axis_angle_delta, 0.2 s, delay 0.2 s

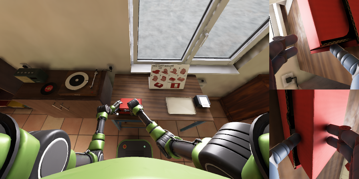R 462 16 107, 54 6 -84, 83 9 55, 42, tips 0 -31 145, 12 29 147, -12 28 147. L 488 149 113, 65 -54 -54, -41 34 -84, 54, tips 0 36 146, 12 -35 146, -12 -35 146. Base. Head 0 58. Camera 98 0 1032, 53 0 -85, 0 -100 0

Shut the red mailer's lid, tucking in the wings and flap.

right position: -1.6 0.1 -0.6; rotation: -0.56 0.77 0.31 0.2; gripper: 2.7; thumb: 0.0 0.4 0.0; index: 0.0 -0.2 0.0; middle: 0.0 -0.1 0.0
left position: -0.1 0.0 -0.6; rotation: -0.90 0.07 -0.42 0.1; gripper: 7.5; thumb: 0.0 2.1 0.0; index: 0.0 0.0 0.0; middle: 0.0 0.0 0.0
base: 0.0 0.0 0.0
